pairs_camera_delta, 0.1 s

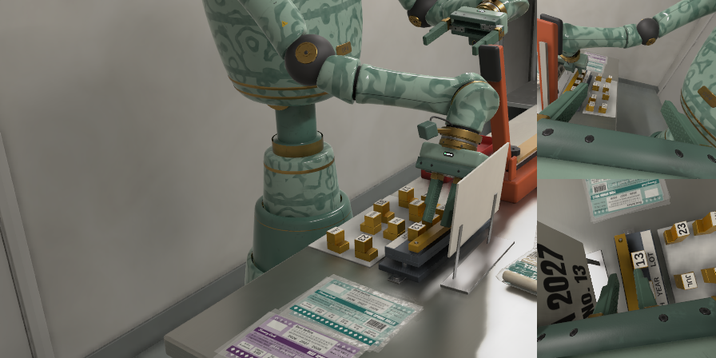R 288 66 1201, -27 96 0, -73 -21 65, 24. L 381 -281 1465, -71 53 -46, -67 -30 68, 110. Base. Camera 617, -8 -92 -38

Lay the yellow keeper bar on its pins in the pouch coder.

R: position x=-1 y=-10 z=-3 rotation rx=+0.9 ry=-3.3 rz=-2.2 | L: position x=+0 y=+0 z=+0
